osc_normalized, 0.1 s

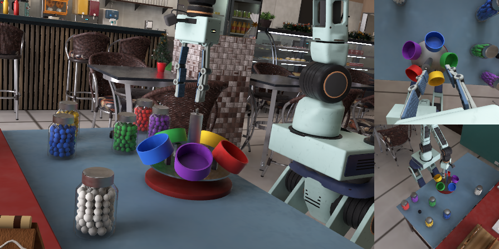R 407 -85 230, 1 0 -100, 33 -94 0, 54. Base. Camera 941 788 383, -51 -83 -23, -86 50 11

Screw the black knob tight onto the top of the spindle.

[0.018, -0.151, -0.003, 0.000, 0.000, 0.000, 0.21, 0.000, 0.000, 0.000]
